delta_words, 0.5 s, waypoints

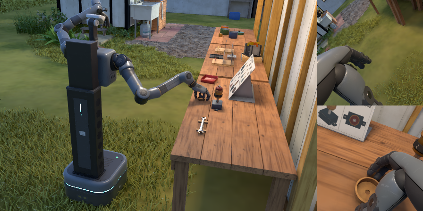R 352 850 2079, 15 94 31, 95 -5 -31, 66, tips 18 4 124, 27 87 125, 6 88 125, -13 42 60. L -448 466 2687, 0 100 0, -31 0 -95, 96, tips 17 13 122, 29 -106 123, 6 -107 125, -18 -107 121. Base. Camera 1719, 2 41 91, 100 -4 0

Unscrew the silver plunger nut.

R up 16 open 2t499500500i500502500m500502500r500499506 L right 0 B500500500
